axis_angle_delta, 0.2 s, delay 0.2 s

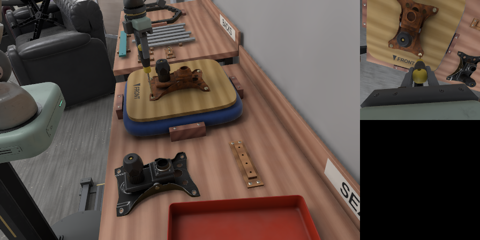R 448 159 257, 0 0 -100, 38 -92 0, 31. Base. Camera 492 -770 624, 4 81 -58, 99 -13 -11

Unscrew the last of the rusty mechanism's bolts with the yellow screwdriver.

position: 0.1 -0.2 -0.2; rotation: 0.00 0.00 1.00 49.3; gripper: 2.1
base: 0.0 0.0 0.0
